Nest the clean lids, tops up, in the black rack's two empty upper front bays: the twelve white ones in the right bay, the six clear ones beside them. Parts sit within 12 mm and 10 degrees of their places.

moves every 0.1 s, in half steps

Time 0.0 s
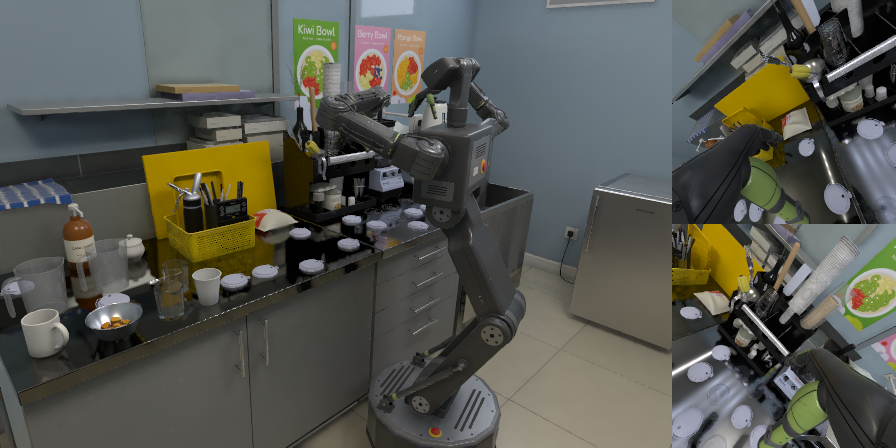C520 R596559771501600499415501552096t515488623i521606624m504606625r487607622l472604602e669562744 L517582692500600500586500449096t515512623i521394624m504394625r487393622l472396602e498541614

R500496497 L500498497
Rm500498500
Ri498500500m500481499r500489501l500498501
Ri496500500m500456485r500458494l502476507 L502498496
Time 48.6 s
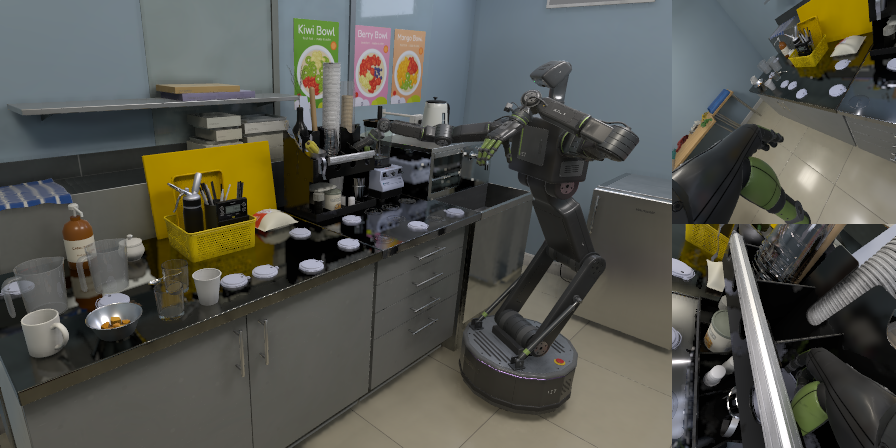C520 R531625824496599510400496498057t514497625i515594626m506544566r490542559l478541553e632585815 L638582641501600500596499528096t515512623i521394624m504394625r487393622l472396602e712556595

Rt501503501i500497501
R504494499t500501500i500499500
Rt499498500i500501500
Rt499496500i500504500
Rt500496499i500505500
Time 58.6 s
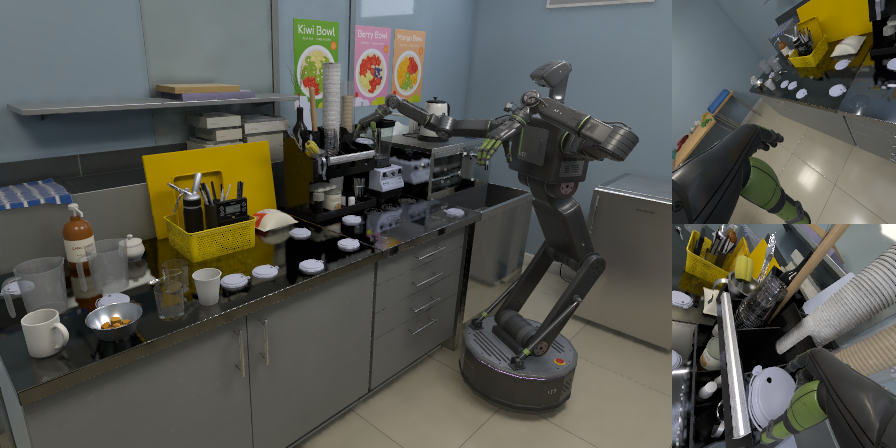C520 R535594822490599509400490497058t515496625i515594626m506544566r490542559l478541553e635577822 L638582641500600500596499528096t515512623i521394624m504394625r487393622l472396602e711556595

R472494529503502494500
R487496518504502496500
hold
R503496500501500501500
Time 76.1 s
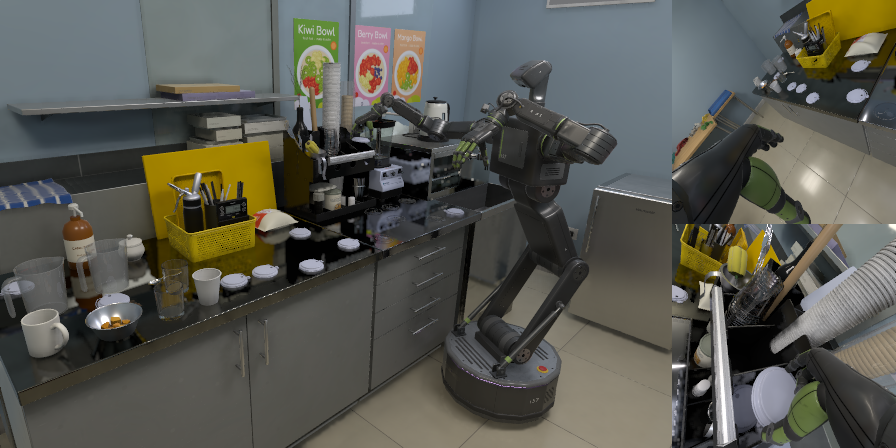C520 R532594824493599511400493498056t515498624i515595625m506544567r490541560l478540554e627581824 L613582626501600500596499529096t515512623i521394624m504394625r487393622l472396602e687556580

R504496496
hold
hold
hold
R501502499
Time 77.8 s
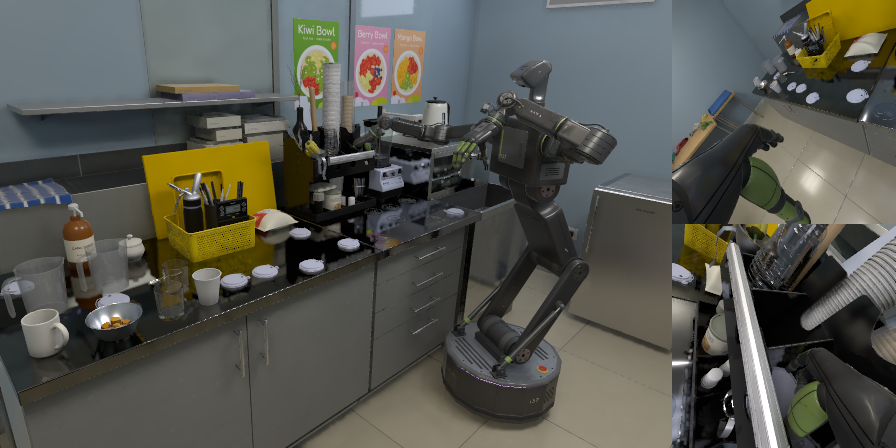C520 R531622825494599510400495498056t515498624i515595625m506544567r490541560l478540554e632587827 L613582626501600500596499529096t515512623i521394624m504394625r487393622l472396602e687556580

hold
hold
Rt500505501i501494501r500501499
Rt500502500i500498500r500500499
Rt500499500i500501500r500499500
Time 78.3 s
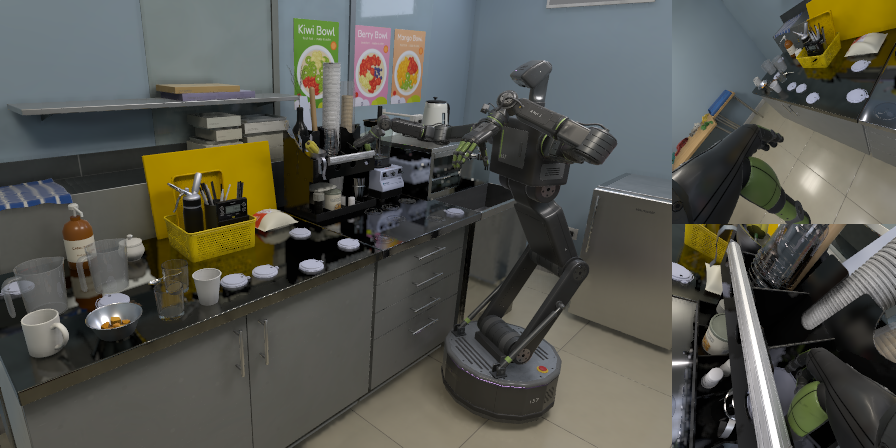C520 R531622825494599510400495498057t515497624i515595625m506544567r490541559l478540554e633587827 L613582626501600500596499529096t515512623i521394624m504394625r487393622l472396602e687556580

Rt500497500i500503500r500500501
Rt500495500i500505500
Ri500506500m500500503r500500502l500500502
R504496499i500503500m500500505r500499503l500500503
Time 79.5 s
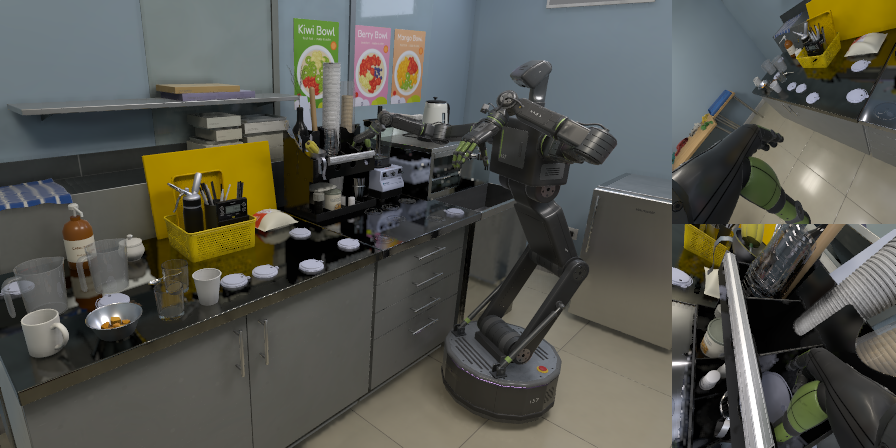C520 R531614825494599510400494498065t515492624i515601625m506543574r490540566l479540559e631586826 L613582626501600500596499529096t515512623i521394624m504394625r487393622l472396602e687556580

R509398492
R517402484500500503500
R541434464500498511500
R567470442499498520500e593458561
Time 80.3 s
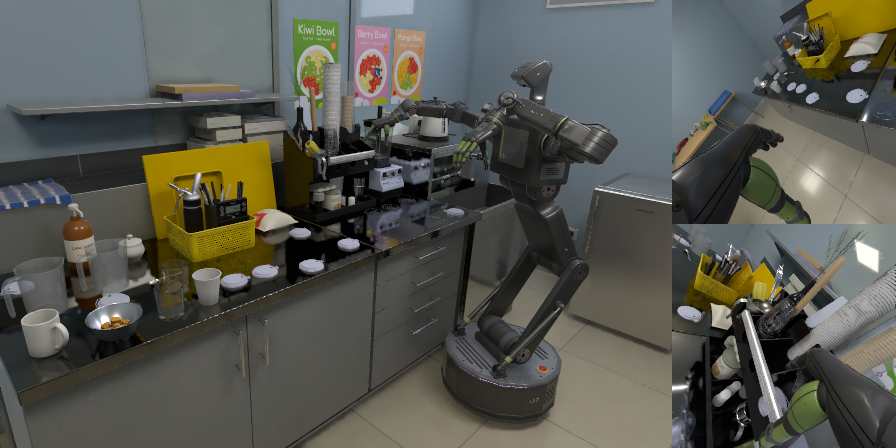C520 R551595805473596509404473495065t515492624i515601625m506543574r490540566l479539559e655558837 L614582626500600500596500529096t515512623i521394624m504394625r487393622l472396602e687556580

R557512441495496513500
R538506464497496508500
R519502485498498504500
R507500496
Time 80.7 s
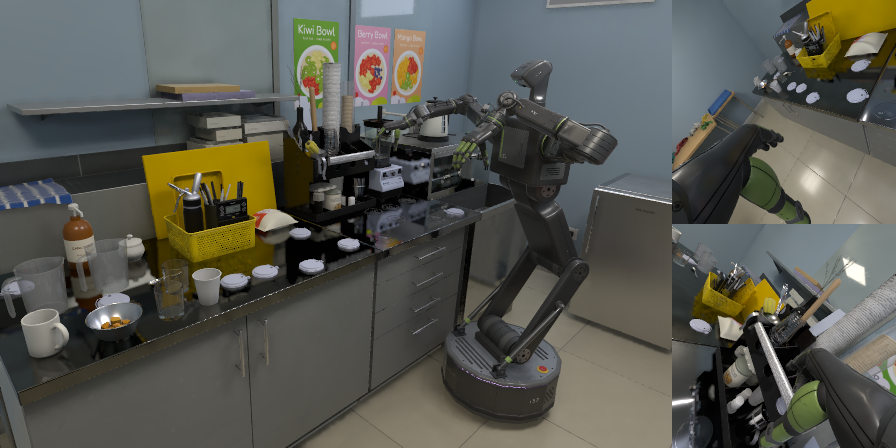C520 R559597796466594507406466493065t515492624i515601625m506543574r490540566l479539559e663552837 L613582626501600500596499529096t515512623i521394624m504394625r487393622l472396602e687556580

hold
hold
hold
B504503499
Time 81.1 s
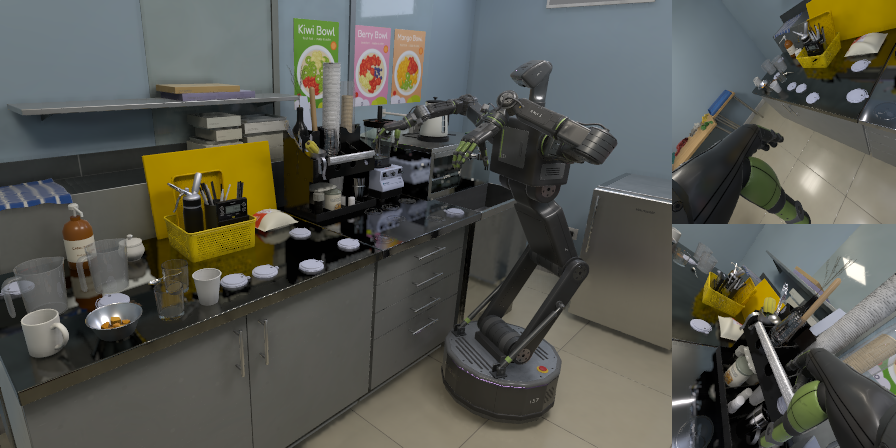C520 R559597796466594506406466493065t515492624i515601625m506543574r490540566l479539559e662552837 L613582626501600500596499529096t515512623i521394624m504394625r487393622l472396602e687556580

B512508497
B521513494
B529519492
B536524491
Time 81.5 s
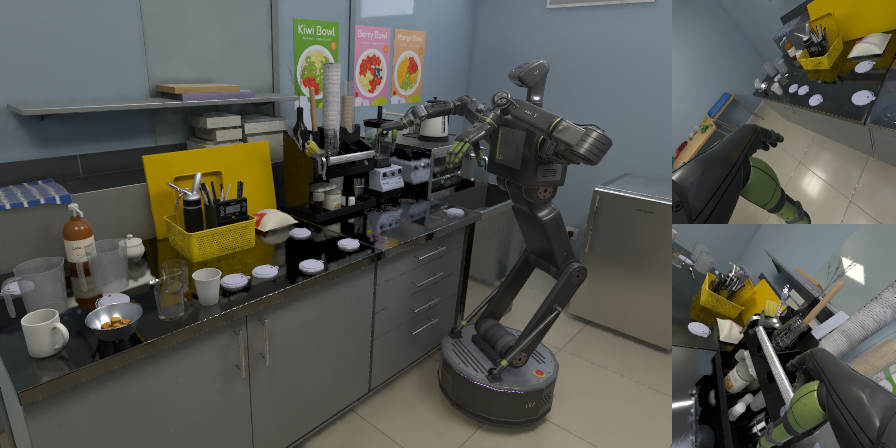C520 R554597790466594507406466495065t515492624i515601625m506543574r490540566l479539559e658552831 L605581619500600500596500527096t515512623i521394624m504394625r487393622l472396602e679557573

B542528489
B547531487
B551533486
B555535485
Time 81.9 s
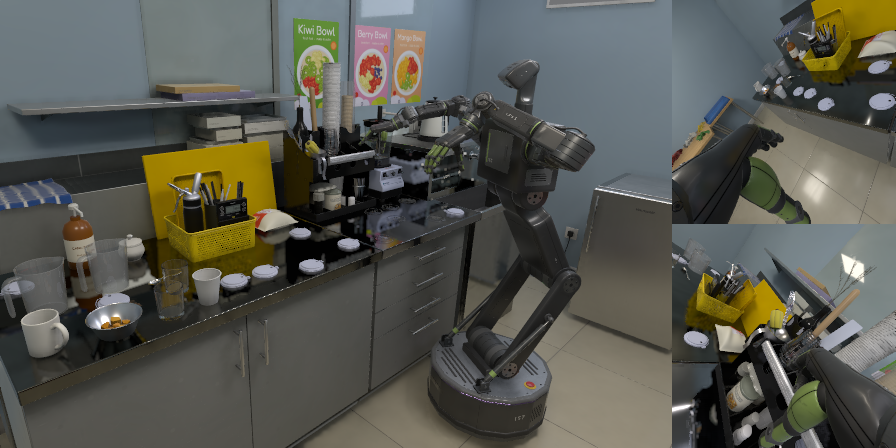C520 R540597777466594508406466499065t515492624i515601625m506543574r490540566l479539559e647552814 L584582603500600500597500524096t515512623i521394624m504394625r487393622l472396602e658556556

B557537484
B557538484
B557537485
B555535485
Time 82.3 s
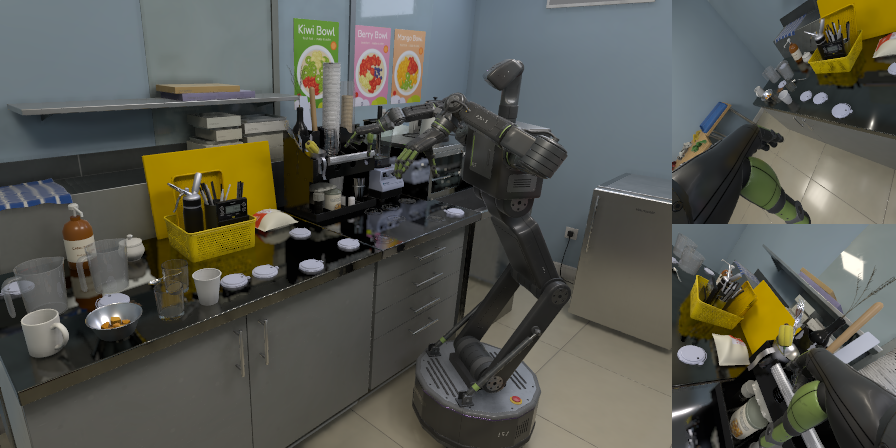C520 R523597761467594510406466503065t515492624i515601625m506543574r490540566l479539559e633552794 L559582586501600500598499519096t515512623i521394624m504394625r487393622l472396602e631556535

B551533486
B546531487
B542528489
B535523490
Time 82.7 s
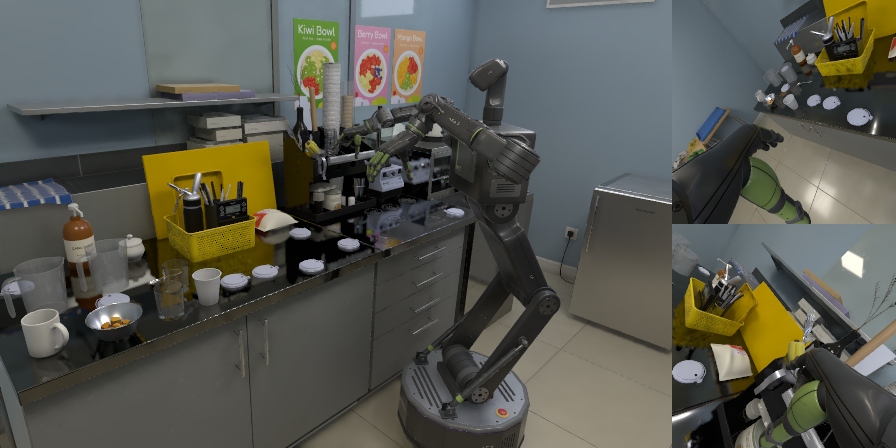C520 R510597750467594511406466507065t515492624i515601625m506543574r490540566l479539559e620551777 L539582574501600500599499515096t515512623i521394624m504394625r487393622l472396602e608556519

B528518492
B520513494
B512508497
hold
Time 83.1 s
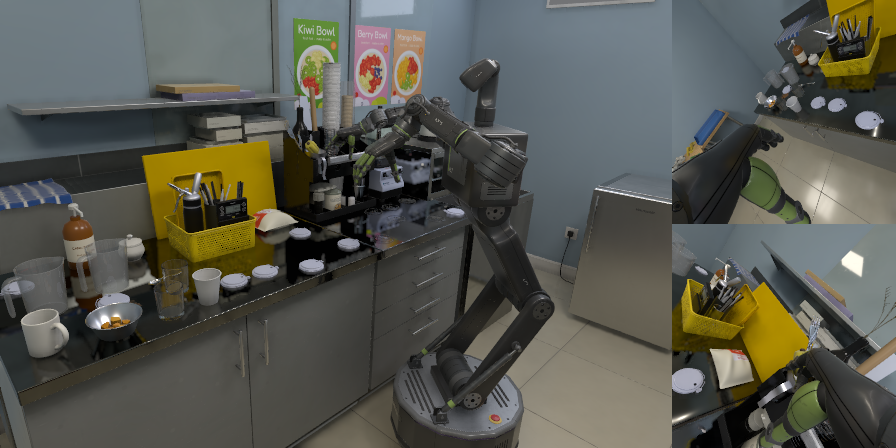C520 R504597745468594512406467508065t515492624i515601625m506543574r490540566l479539559e614551770 L531582569501600500599499514096t515512623i521394624m504394625r487393622l472396602e598556512

hold
hold
hold
R497500497
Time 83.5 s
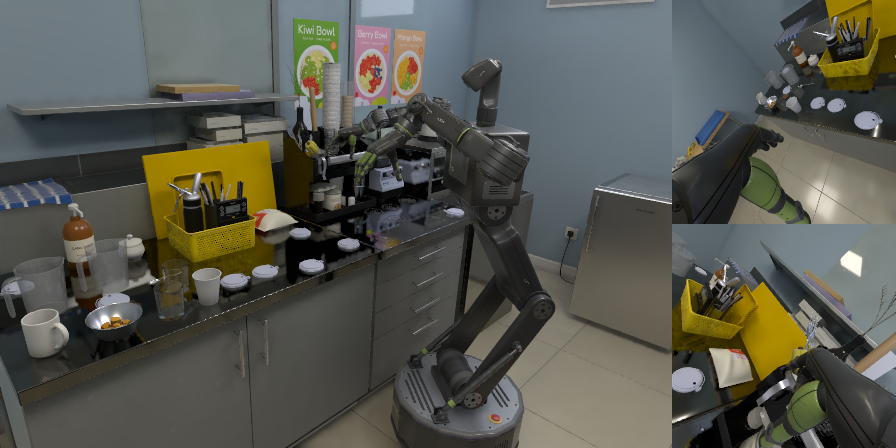C520 R506597747467594512406466508065t515492624i515601625m506543574r490540566l479539559e614551770 L532582570500600500599500514096t515512623i521394624m504394625r487393622l472396602e598556513

hold
hold
hold
hold
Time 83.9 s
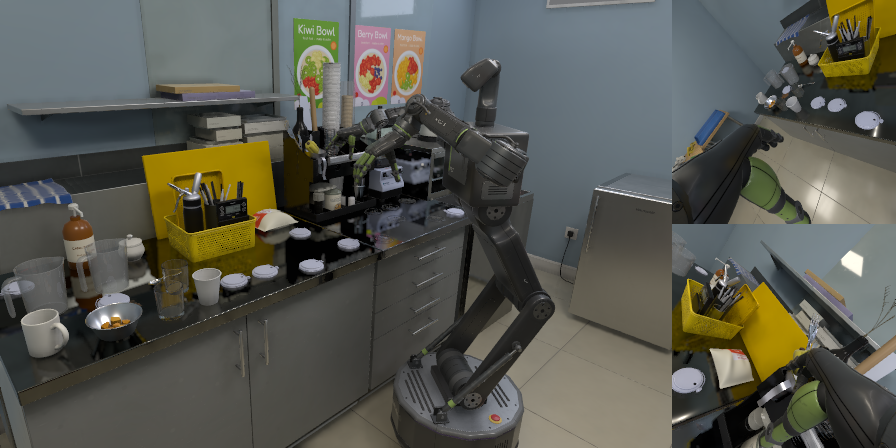C520 R505597746467594512406466508065t515492624i515601625m506543574r490540566l479539559e614552770 L532582570501600500599499514096t515512623i521394624m504394625r487393622l472396602e597556513

hold
R490504490500500497500t500496499i500504499
R477510478500498494500
R456520462500496489500i500504499
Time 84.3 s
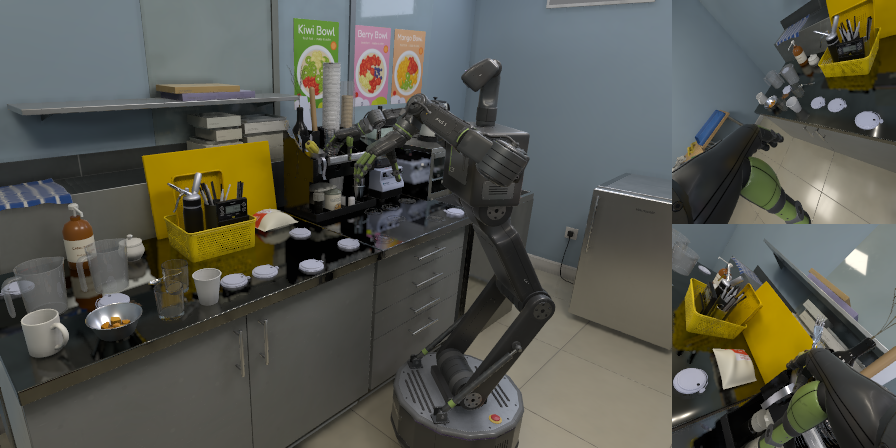C520 R502599743470595512405469507070t515489623i515603624m506543574r490540566l479539559e610556771 L532582570500600500599500514096t515512623i521394624m504394625r487393622l472396602e598556513

R441528452500496486500
R431536444499494484500e375656472
R427536440499494482500e370630447
R426536433499492482500
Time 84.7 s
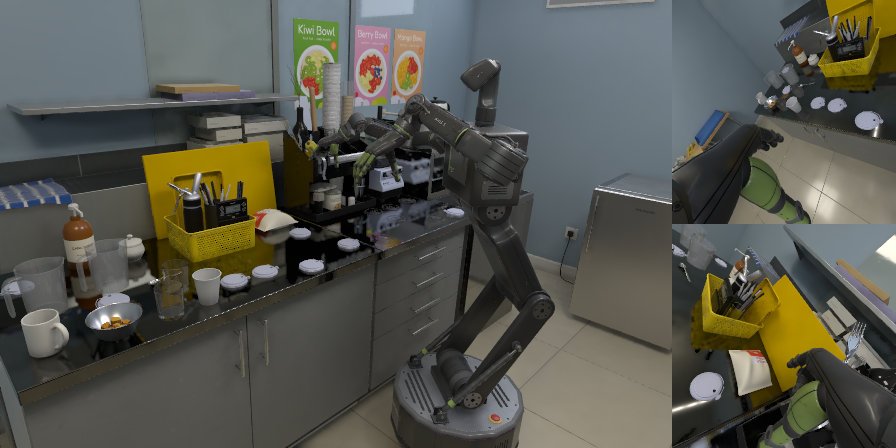C520 R486607731483598509402482503071t515488623i515606624m506543574r490540566l479539559e585585766 L531582570501600500599499514096t515512623i521394624m504394625r487393622l472396602e597556513

R428538430500492483500
R433544434502492482500
R435554440502494482500
R445570450500496486500
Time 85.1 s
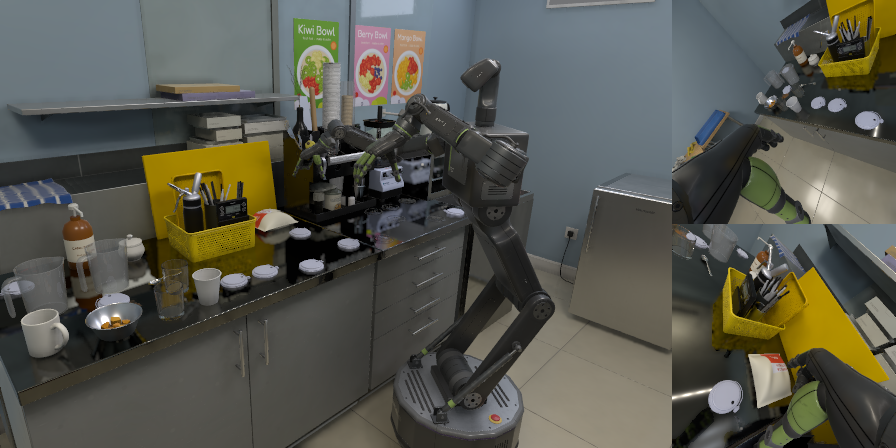C520 R472618717497599509400497498071t515488623i515606624m506543574r490540566l479539559e563595750 L532582569501600500599499514096t515512623i521394624m504394625r487393622l472396602e598556513

R456582462500496492500
R472594477500498497500
R485600487
R493602496
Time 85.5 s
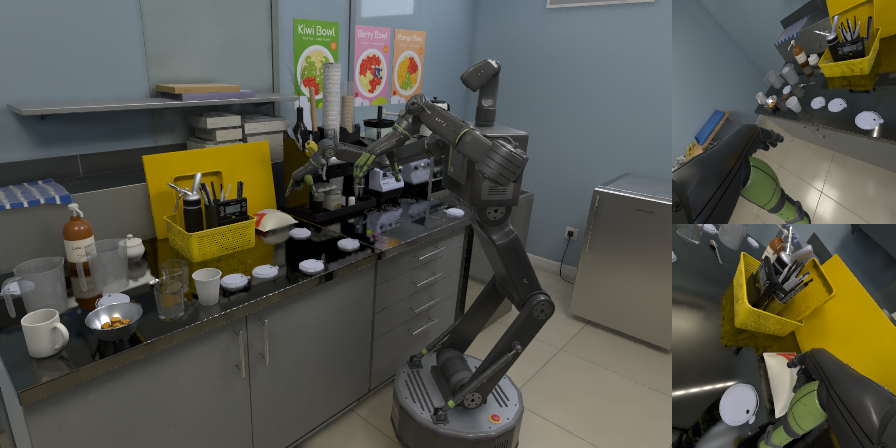C520 R466639713500600509400500496071t515488623i515606624m506543574r490540566l479539559e559602742 L532582569500600500599499514096t515512623i521394624m504394625r487393622l472396602e598556512

R499602499
R501600501
R503594500e509528486
R503572500
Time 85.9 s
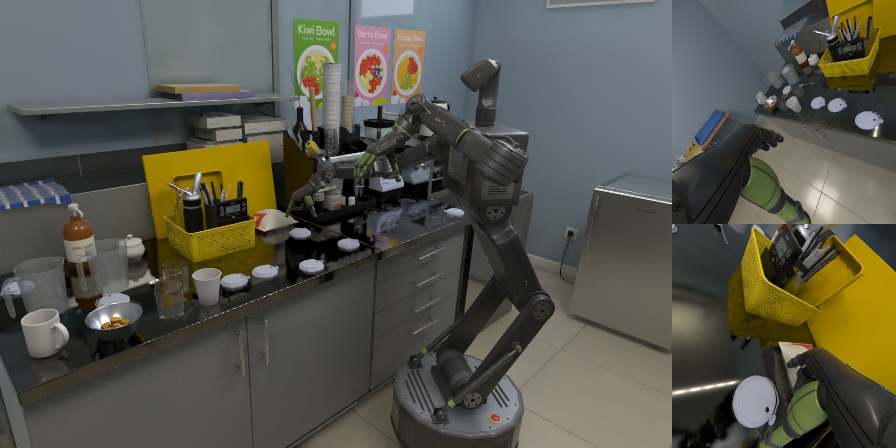C520 R466661713500600509400500496072t515488623i515606624m506543574r490540566l479539559e561610739 L532582569500600500599499514096t515512623i521394624m504394625r487393622l472396602e598556512

R501546501
R503522500
R503504500
L503498500
hold
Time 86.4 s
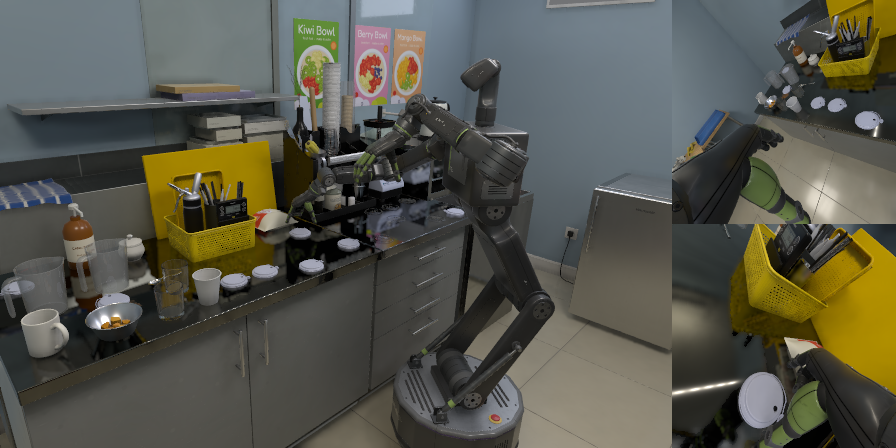C520 R466665713499600509400499496072t515488623i515606624m506543574r490540566l479539559e562612738 L532582569500600500599499514096t515512623i521394624m504394625r487393622l472396602e598556512

hold
hold
R501496501
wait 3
R503510500500498500500
R501526499500496500500
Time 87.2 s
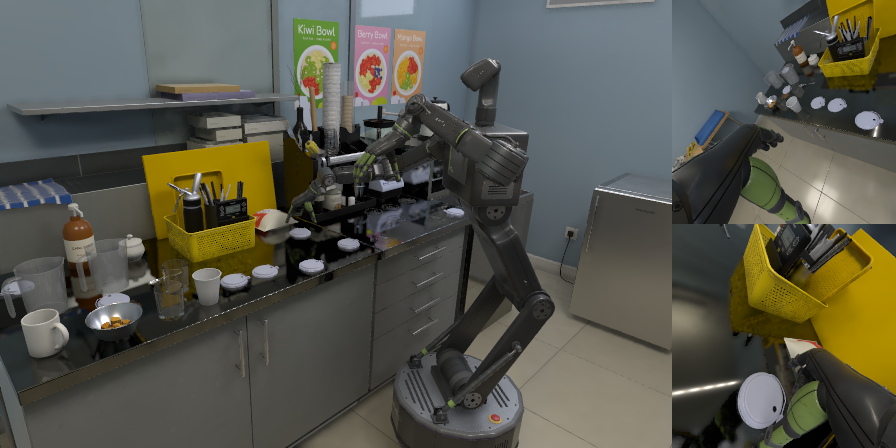C520 R466666713499600509400499496072t515488623i515606624m506543574r490540566l479539559e562612738 L532582569501600500599499514096t515512623i521394624m504394625r487393622l472396602e598556512

R500538497500496500500
R500542497500496500500
R501538499
R503526500
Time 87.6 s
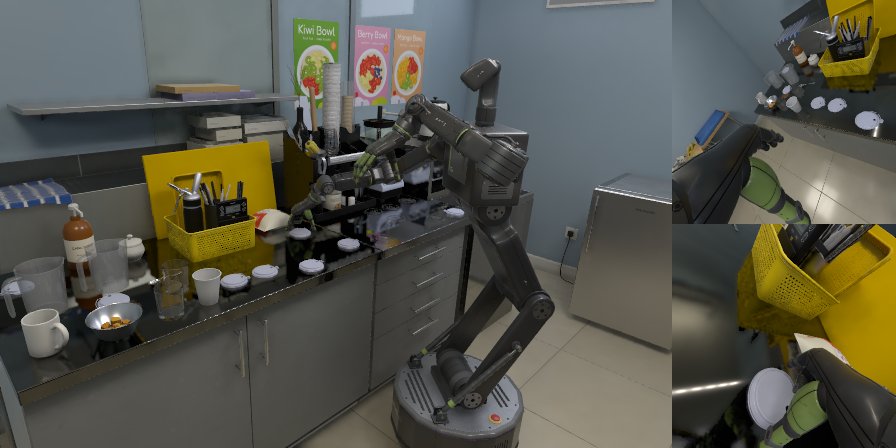C520 R465675712499600509400500493072t515488623i515606624m506543574r490540566l479539559e562615735 L532582569501600500599499514096t515512623i521394624m504394625r487393622l472396602e598556512

R503512500
hold
hold
R503496500500500500500t500505501i500490502
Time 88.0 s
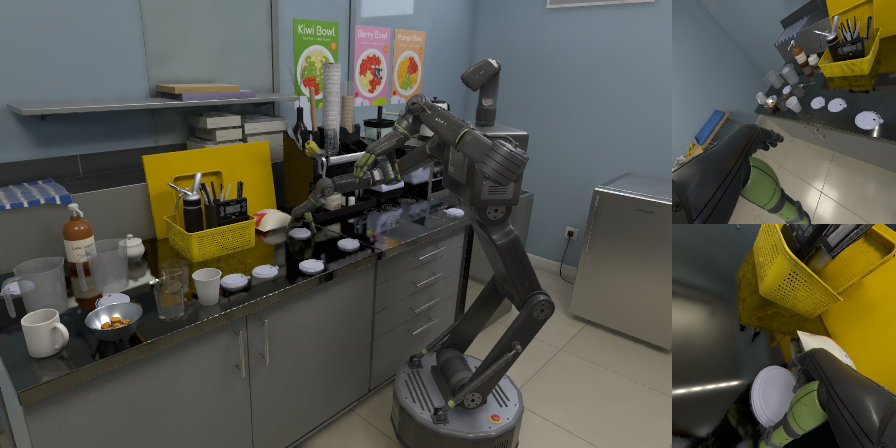C520 R466676712499600509400500493071t515488623i515605624m506543574r490540566l479539559e562615734 L532582569500600500599499514096t515512623i521394624m504394625r487393622l472396602e598556512

R503494500t500511501i500483502
R500494500500500500500t500514501i500488501
Rt500507501i500496501m500500499r500500499l500500499
Rt500506501i500496501m500500497r500500497l500500497
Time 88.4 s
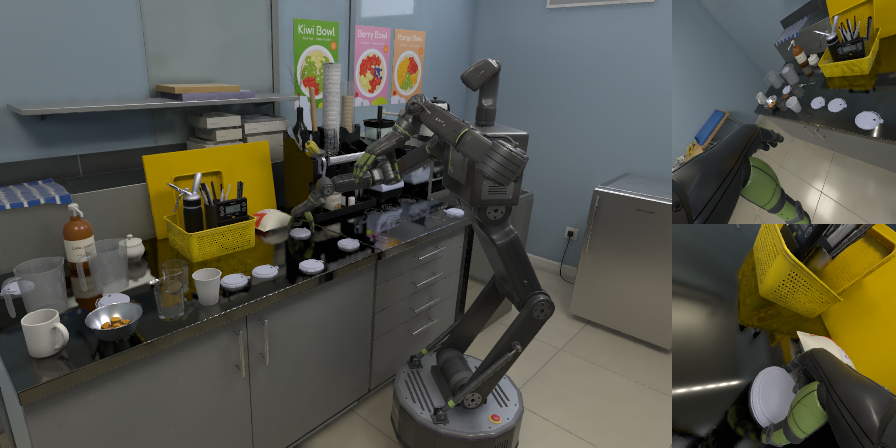C520 R465676712499600509400500493057t515497624i515595625m506543573r490540565l479539559e562615734 L532582569501600500599499514096t515512623i521394624m504394625r487393622l472396602e598556512

Rt501507501i501491501
R503496500m500500497r500500497
R503484500t500507501i500493501m500500497r500500497l500500498
R503468500
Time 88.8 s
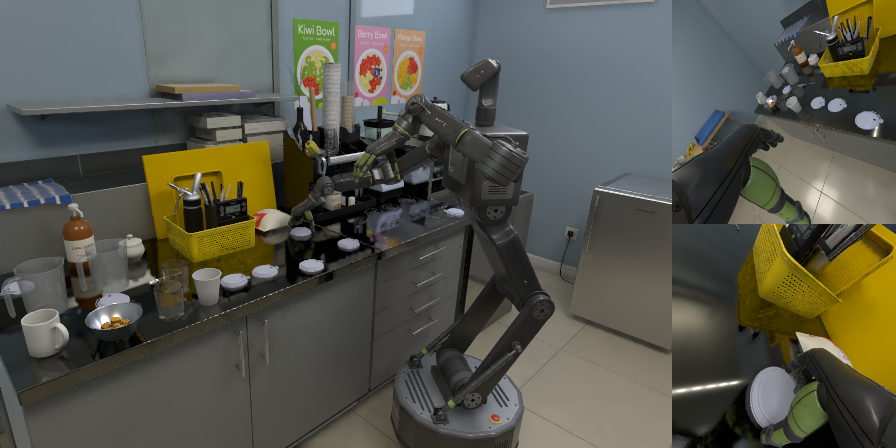C520 R466674712499600509400500493057t515497624i515594626m506544569r490540561l479540556e562615735 L532582569501600500599499514096t515512623i521394624m504394625r487393622l472396602e598556512

R503440500m500500497r500501498l500501498
R503414500
R501396501
R503388500
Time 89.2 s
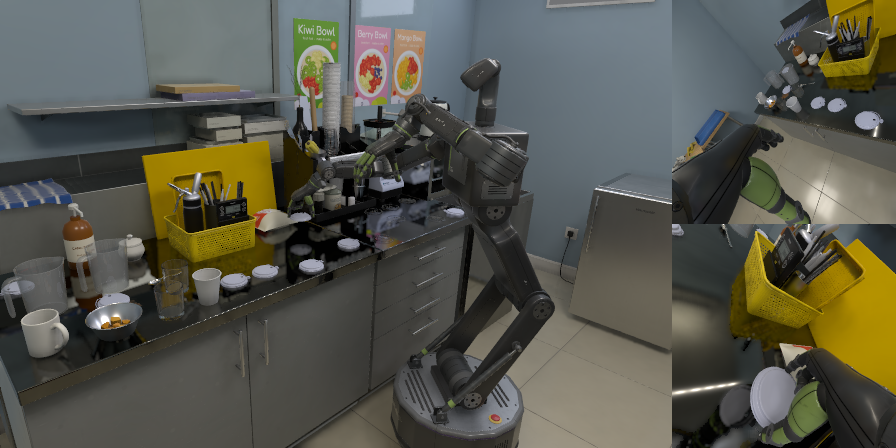C520 R466655713499600509400500493057t515497624i515594626m506544567r490541560l479540554e561610739 L532582569501600500599499514096t515512623i521394624m504394625r487393622l472396602e598556512

R504386499m500501499r499501499l500500499e484456518
R503386500
R503386500
R503386500
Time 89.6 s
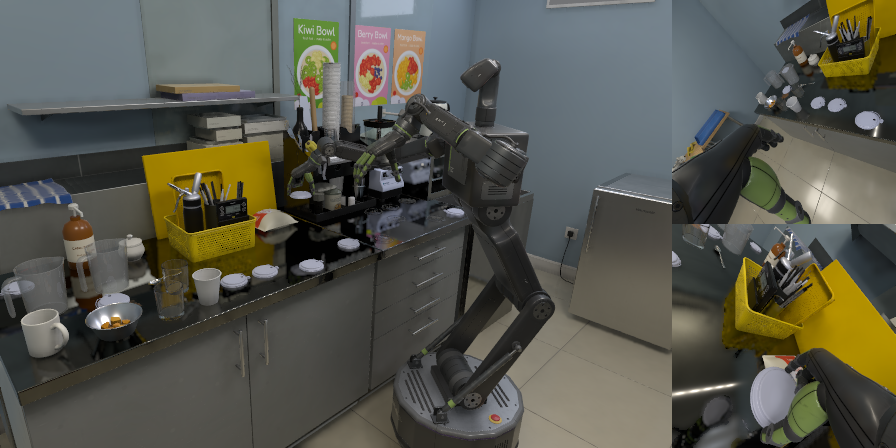C520 R466631713499600509400500493057t515497624i515594626m506545566r490542559l478540553e558601742 L532582569501600500599499514096t515512623i521394624m504394625r487393622l472396602e598556513

R508388503
R515390510
R532400525499500501500
R548412542498500504500
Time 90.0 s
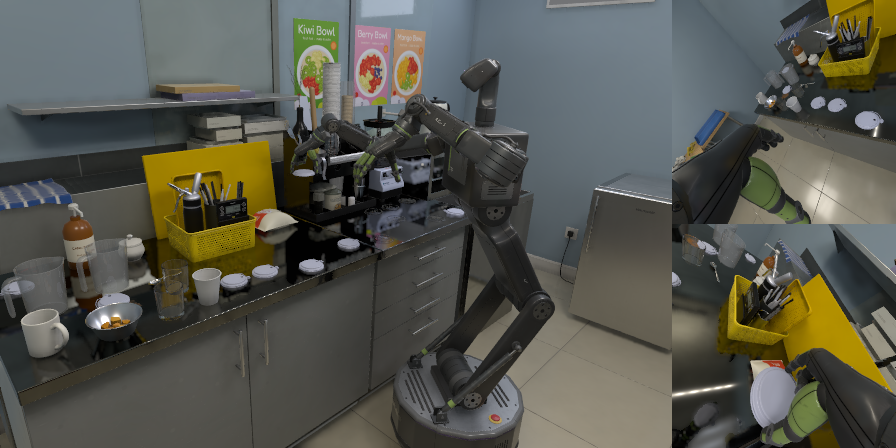C520 R470609716498600509400499493057t515497624i515594626m506545566r490542559l478540553e557592745 L532582569501600500599499514096t515512623i521394624m504394625r487393622l472396602e598556513

R566436558500500506500
R579460569500500508500
R584480575498500510500e600474579
R586490573500500508500
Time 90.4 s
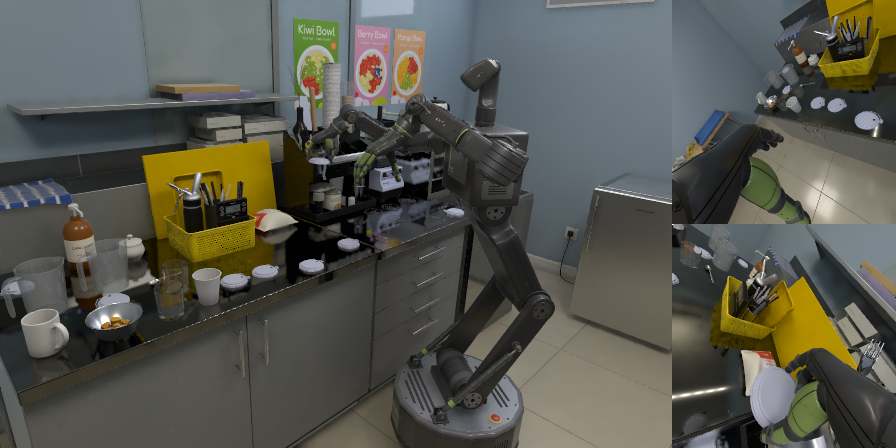C520 R486601731491599509401492494057t515497624i515594626m506545566r490542559l478540553e573588760 L532582570501600500599499514096t515512623i521394624m504394625r487393622l472396602e598556513

R582494569500500508500
R576496563498498507500
R573492560498498507500e628370536
R575490562501500507500
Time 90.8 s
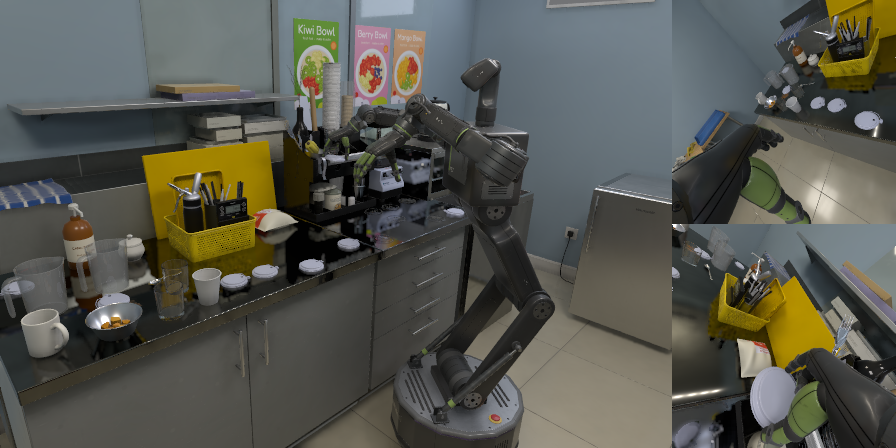C520 R502601746486599508401486493057t515497624i515594626m506545566r490542559l478540553e601567772 L532582570501600500599499514096t515512623i521394624m504394625r487393622l472396602e598556513

R577492567500502508500
R583494570498500507500
R586492576498500510500
R586492576498500510500
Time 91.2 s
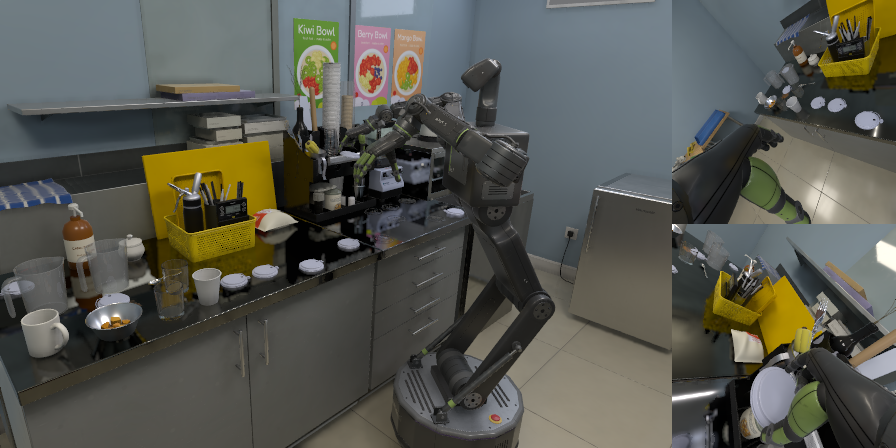C520 R520600761479597508402480493057t515497624i515594626m506545566r490542559l478540553e625545768 L532582569501600500599499514096t515512623i521394624m504394625r487393622l472396602e597556513

R587494575500500508500
R586494576500500508500
R586494576500500508500
R586496573500500506500
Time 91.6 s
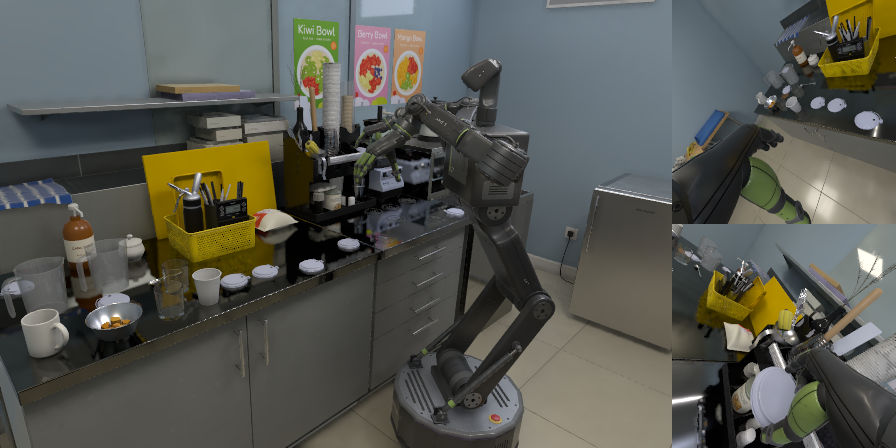C520 R538599778472596507404473494057t515497624i515594626m506545566r490542559l478540553e646550763 L532582570501600500599499514096t515512623i521394624m504394625r487393622l472396602e597556513

R583496573500500506500
R577494579500500508500
R557492587
R521490595503502494500
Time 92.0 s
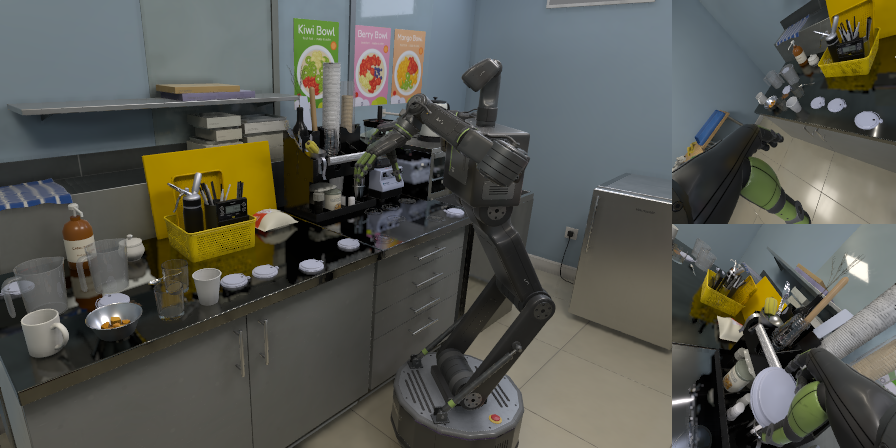C520 R552597796468595507405469494057t515497624i515594626m506545566r490542559l478540553e656563760 L532582570500600500599500514096t515512623i521394624m504394625r487393622l472396602e597556513

R482488597503502483500
R445486590503504477500
R424484583503504477500
R417484575505504476500
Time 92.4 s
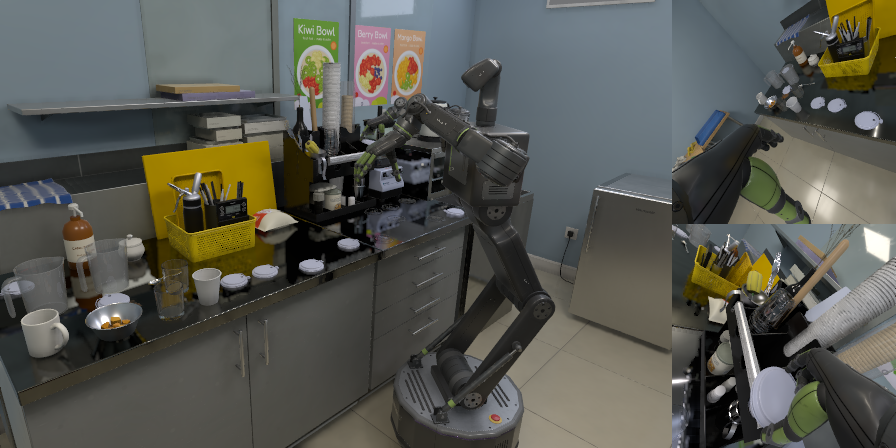C520 R541595816483598509401483496057t515497624i515594626m506545566r490542559l478540553e636561769 L532582570500600500599500514096t515512623i521394624m504394625r487393622l472396602e597556513

R427488563505504479500
R449492542503504486500
R472496523503504492500
R491496508
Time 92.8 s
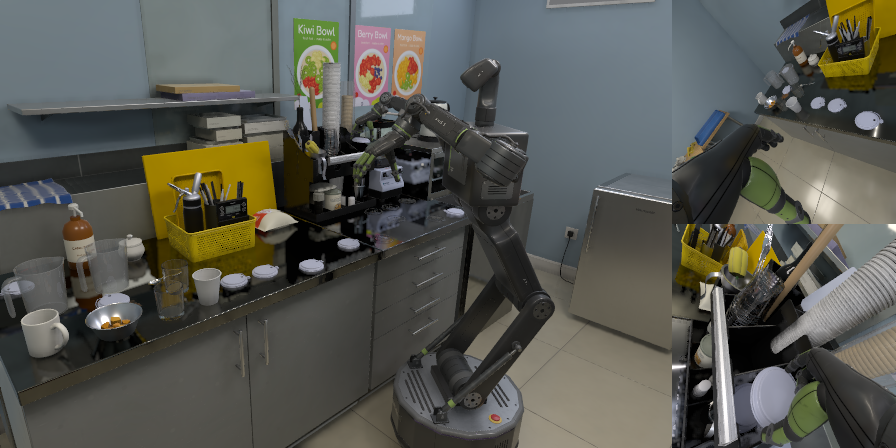C520 R532594825493599510400493498057t515497624i515594626m506545566r490542559l478540553e613563772 L531582570501600500599499514096t515512623i521394624m504394625r487393622l472396602e598556513

hold
hold
R501498499
hold
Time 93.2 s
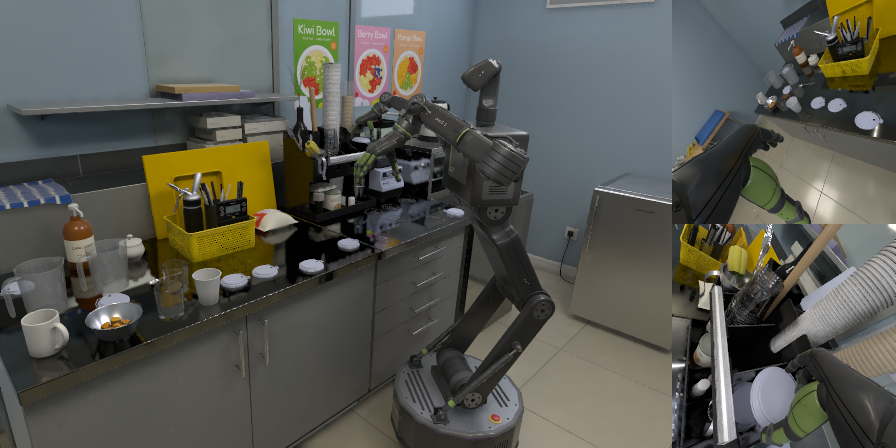C520 R532594825493599511400493498057t515497624i515594626m506545566r490542559l478540553e612563772 L532582570500600500599500514096t515512623i521394624m504394625r487393622l472396602e598556512

R499500499t499507501i501493501
R496504498501498501500
R496510498
R497518497
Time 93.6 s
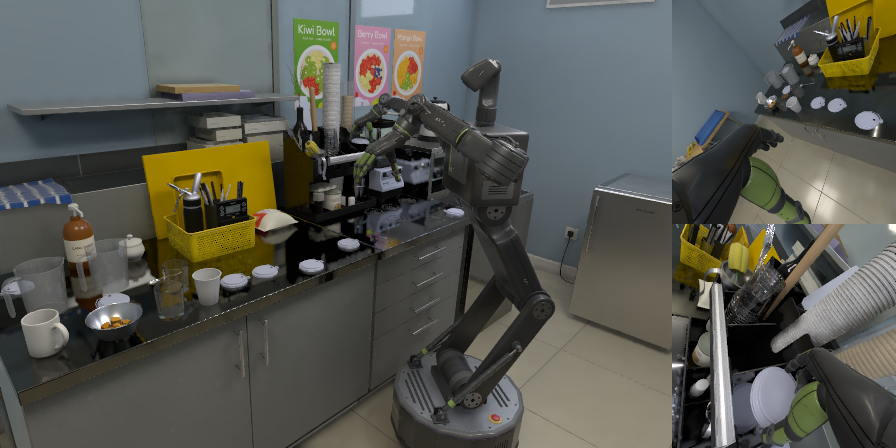C520 R531596825492599512400493497057t514497624i515594626m506545566r490542559l478540553e612563772 L532582570501600500599499514096t515512623i521394624m504394625r487393622l472396602e598556513

R500526497
R503534497
R503542497
R501552499
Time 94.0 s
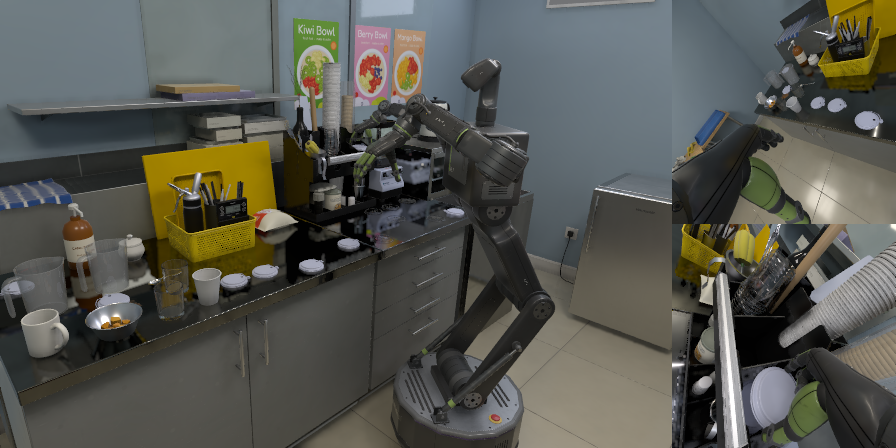C520 R531605825492599512400493497057t514497624i515594626m506545566r490542559l478540553e613564772 L532582570501600500599499514096t515512623i521394624m504394625r487393622l472396602e598556513

R500560500499500499500
R500564500t502507501
R500558500499500499500
R501542499
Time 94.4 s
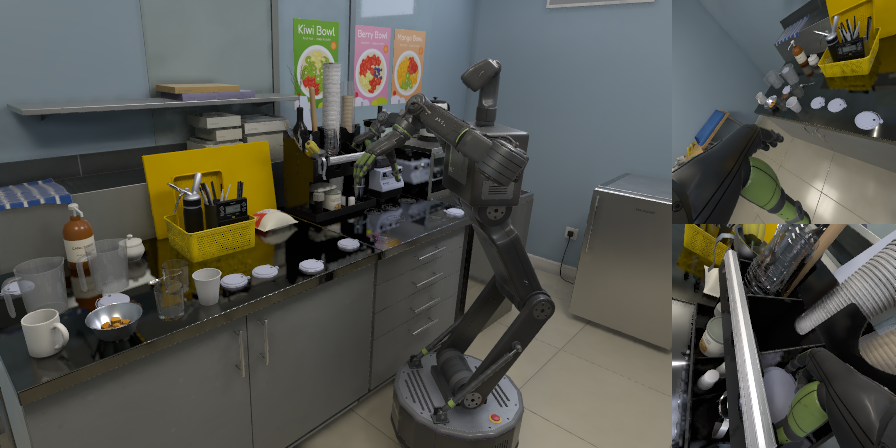C520 R530619825494599510400494497057t515497624i515594626m506545566r490542559l478540553e612566773 L532582570501600500599499514096t515512623i521394624m504394625r487393622l472396602e598556513

R501522499
R503506497
hold
hold
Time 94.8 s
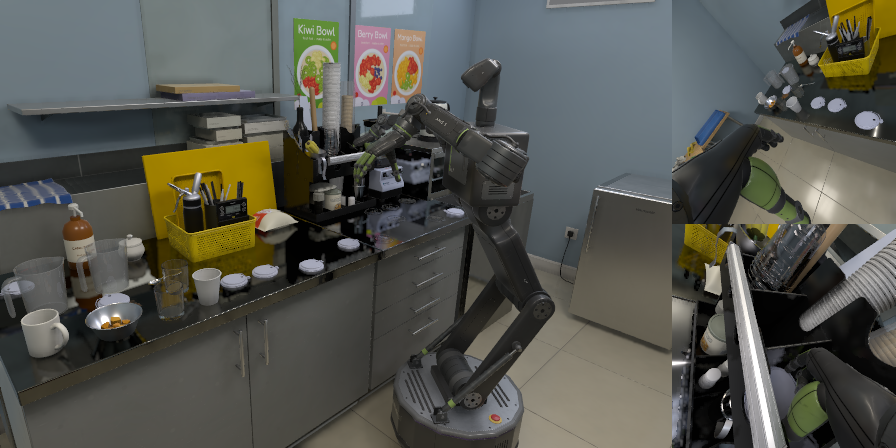C520 R530621825494599510400494497057t515497624i515594626m506545566r490542559l478540553e612566773 L532582570501600500599499514096t515512623i521394624m504394625r487393622l472396602e598556513

hold
hold
hold
R502500496
hold
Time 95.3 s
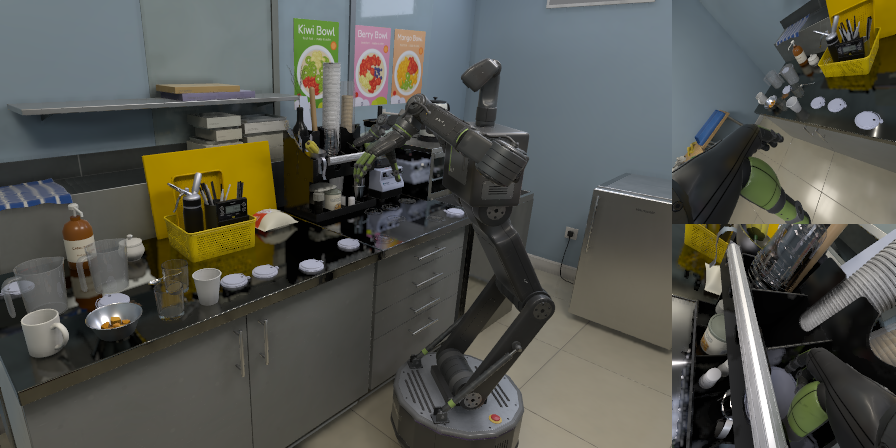C520 R530621825494599510400494497057t515497624i515594626m506545566r490542559l478540553e612566773 L532582570501600500599499514096t515512623i521394624m504394625r487393622l472396602e598556513

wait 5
Rt501505500i500495500
Rt500501500i500499500
Rt500499500i500501500
R501496499t500497500i500503500
